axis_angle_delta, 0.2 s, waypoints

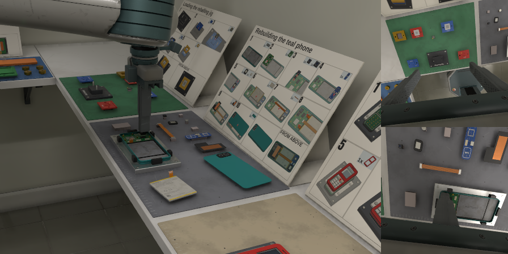R 570 -108 860, 0 0 -100, 3 -100 0, 0. L 555 247 1073, 0 0 -100, 0 -100 0, 128. Base. Camera 229 -1166 1314, 38 85 -38, 92 -39 4

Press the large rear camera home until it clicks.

right position: -0.3 -0.3 -0.3
left position: 0.0 0.0 0.0; rotation: 0.91 -0.42 0.00 0.1
base: 0.0 0.0 0.0
